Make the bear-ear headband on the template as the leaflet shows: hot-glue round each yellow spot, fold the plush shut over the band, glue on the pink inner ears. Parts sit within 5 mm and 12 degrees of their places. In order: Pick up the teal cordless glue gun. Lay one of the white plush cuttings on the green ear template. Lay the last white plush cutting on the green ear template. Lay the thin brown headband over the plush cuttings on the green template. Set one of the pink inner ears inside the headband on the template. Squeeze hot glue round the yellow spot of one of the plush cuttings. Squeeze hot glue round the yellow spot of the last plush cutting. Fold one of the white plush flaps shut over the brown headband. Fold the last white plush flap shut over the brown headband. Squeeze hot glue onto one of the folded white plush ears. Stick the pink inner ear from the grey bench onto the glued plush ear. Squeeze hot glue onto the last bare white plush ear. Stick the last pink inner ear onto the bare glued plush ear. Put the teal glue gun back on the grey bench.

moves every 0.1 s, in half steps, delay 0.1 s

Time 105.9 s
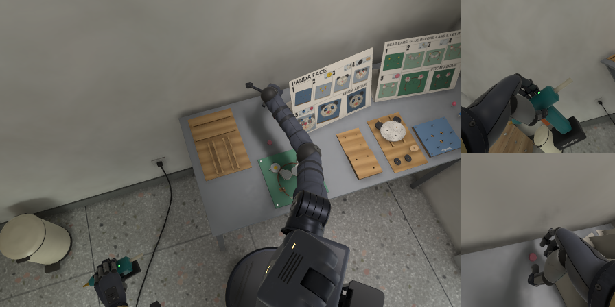C567 R538854476489599506550500587028t516518607i516577608m506543574r490540566l478539560e566801379 L403785273474583550538556427035t517476624i519426626m504425625r488426622l473429609e453782160

R505520502
R501508497500502500500
hold
hold
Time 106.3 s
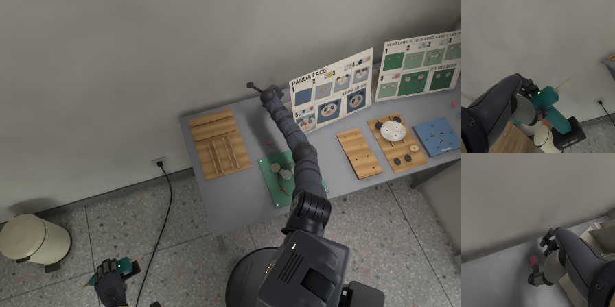C567 R539856477489599507553500585028t516518607i516577608m506543574r490540566l478539560e565801379 L403785273474583550538556427035t516476624i519426626m504425625r488426622l473430609e453782160

hold
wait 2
R499500498
hold
hold
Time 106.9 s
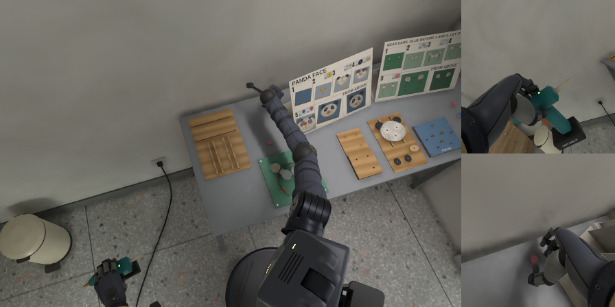C567 R539857477489599507553500585028t516518607i516577608m506543574r490540566l478539560e565801378 L403785273474583550538556427035t516476624i519426626m504425625r488426622l473430609e453782160

Lt500460483i501525493l500499500
hold
R502510499t500501500i500499500
R503526497t500505499i500495499m500500498r500500498l501500499
